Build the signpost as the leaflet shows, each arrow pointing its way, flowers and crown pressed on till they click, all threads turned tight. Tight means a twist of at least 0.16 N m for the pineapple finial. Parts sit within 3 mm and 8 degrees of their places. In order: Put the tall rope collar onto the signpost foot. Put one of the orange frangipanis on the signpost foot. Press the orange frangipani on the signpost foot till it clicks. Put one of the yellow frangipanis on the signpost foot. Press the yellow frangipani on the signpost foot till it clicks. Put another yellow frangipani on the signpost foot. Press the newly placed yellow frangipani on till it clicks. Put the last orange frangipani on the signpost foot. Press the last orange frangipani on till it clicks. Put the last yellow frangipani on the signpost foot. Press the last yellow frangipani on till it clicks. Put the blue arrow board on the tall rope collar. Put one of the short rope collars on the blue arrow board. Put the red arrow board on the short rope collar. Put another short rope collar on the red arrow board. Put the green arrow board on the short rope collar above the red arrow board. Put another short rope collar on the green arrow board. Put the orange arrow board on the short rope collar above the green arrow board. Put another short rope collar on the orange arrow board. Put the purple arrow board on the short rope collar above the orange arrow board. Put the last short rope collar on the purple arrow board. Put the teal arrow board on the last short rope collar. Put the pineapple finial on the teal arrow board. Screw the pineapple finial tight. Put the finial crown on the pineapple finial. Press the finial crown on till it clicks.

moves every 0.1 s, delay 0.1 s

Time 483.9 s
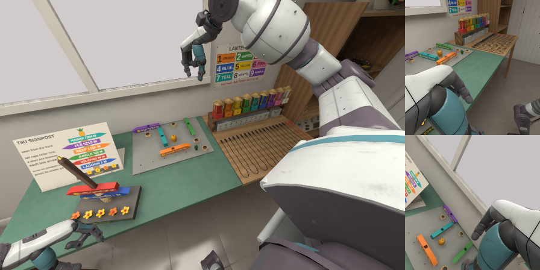C544 R490552396500600500427500568027t522525653i522591655m509554593e611547356 L408641263545587480461499408035t521480653i521404654m509445593e353560145 E461544

B503468497
R499500499 B503469497
B502471497
B502473497
B502475497
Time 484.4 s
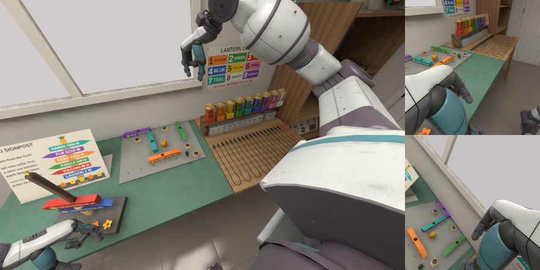C544 R490552396500600500427500568027t522525653i522591655m509554593e611547356 L408641263545587479461499408035t521480653i521404654m509445593e353560145 E461544

B502477498
B502480498
B502483498
B501485498
B501488499
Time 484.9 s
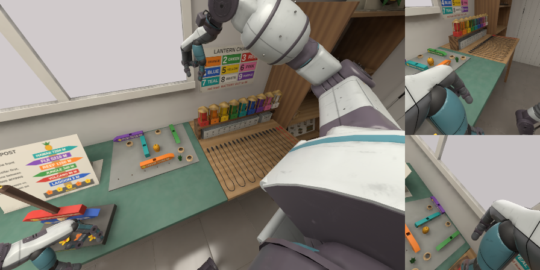C544 R490552396500600500427500568027t522525653i522591655m509554593e611547356 L408641263545587479461499408035t521480653i521404654m509445593e352560145 E461544

B501491499
B500494499
B500496500
hold
hold
